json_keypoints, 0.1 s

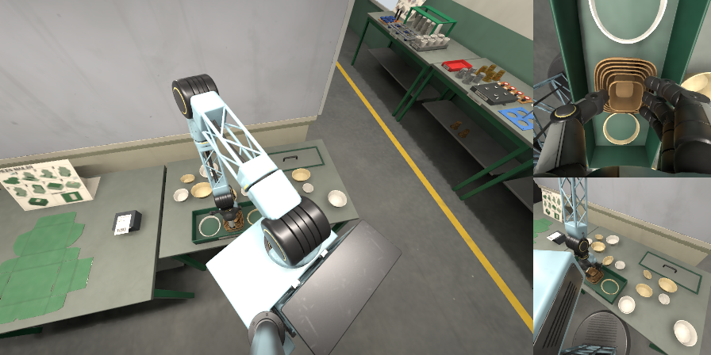R 432 38 87, 2 -1 -100, 86 -52 2, 53, tips 0 -34 178, 30 45 178, 0 43 182, -30 45 178. Base. Camera -8 157 1186, 40 -35 -85, -66 -75 0
{"arm": {"points": [429.5, 39.0, 206.6, 400.6, 56.9, 85.8, 463.4, 19.1, 87.4], "thumb": [0.0, -33.6, 178.3], "index": [30.3, 44.8, 178.4], "middle": [0.0, 43.0, 181.9], "ring": [-30.3, 44.6, 178.4]}, "base": [0.0, 0.0, 0.000]}

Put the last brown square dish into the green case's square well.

{"arm": {"points": [429.6, 39.3, 206.6, 407.1, 53.4, 86.0, 457.3, 23.2, 87.3], "thumb": [0.0, -35.3, 178.0], "index": [30.3, 44.7, 178.5], "middle": [0.0, 43.3, 181.6], "ring": [-30.3, 44.2, 178.3]}}
